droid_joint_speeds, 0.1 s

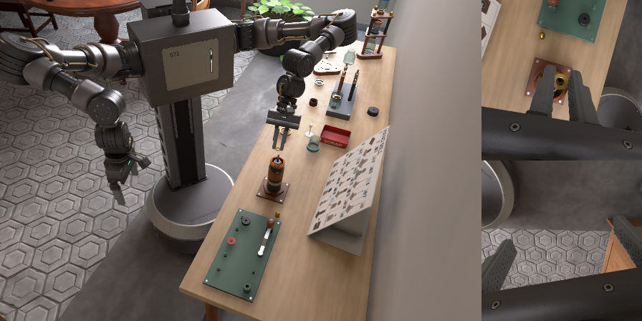R joints -47 136 40 119 -61 18 100, 460 -355 962, 0 0 -100, 83 -56 0, 110. L joints 113 39 -111 125 -52 -9 -50, 516 157 971, 36 -35 -86, -70 -71 0, 16. Torso joints 678. Base. Camera 1215 -388 1764, -62 35 -70, 47 88 3

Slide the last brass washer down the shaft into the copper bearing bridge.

[0.02, -0.02, -0.01, 0.03, -0.01, -0.01, 0.01, 0.00, 0.00, -0.02, 0.01, -0.02, 0.00, 0.01, 0.00, 0.88, 0.000, 0.000, 0.000, 0.03]
